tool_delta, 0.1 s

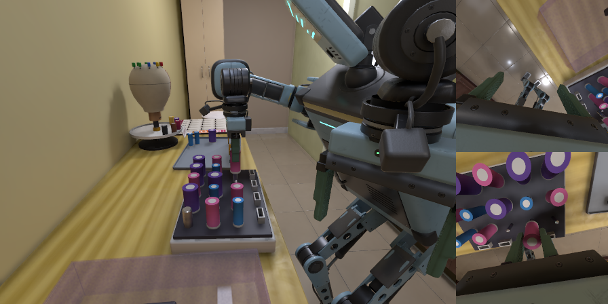R 15 266 627, 0 100 0, -5 0 100, 31. L 165 194 217, 0 100 0, -69 0 73, 110. Base. Camera 414, -1 38 93, 100 2 0

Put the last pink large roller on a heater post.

R500500516500500500496 B500500500
